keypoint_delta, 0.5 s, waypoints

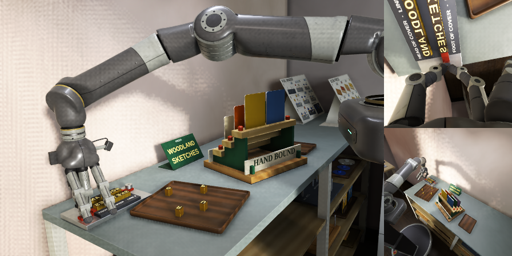R -307 359 799, 1 100 -2, 61 -2 -79, 2, tips 0 -14 176, 30 125 157, 0 11 179, -30 125 157. Base. Camera 1297, -1 21 98, 100 5 0

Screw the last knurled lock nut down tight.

R500502499513500499477500501t500510496i500493506m500484493r500492507
